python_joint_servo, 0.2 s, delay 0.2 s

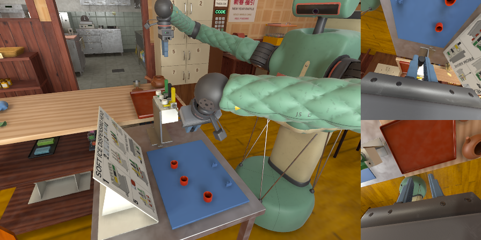R joints 120 70 -98 116 -72 104 -124, 624 -409 323, 0 0 -100, -15 -99 0, 36. L joints 109 48 -107 108 126 -57 -48, 736 107 186, -6 -57 -82, 99 -10 0, 14. Torso joints 444. Base. Camera 993 564 519, -37 -78 -50, -91 42 1
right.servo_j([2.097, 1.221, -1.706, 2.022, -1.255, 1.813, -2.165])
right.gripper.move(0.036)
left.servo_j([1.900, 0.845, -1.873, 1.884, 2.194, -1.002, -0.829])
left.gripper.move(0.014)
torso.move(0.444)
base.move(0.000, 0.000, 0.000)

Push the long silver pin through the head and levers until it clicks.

left.servo_j([1.896, 0.831, -1.868, 1.885, 2.189, -0.995, -0.815])
left.gripper.move(0.000)
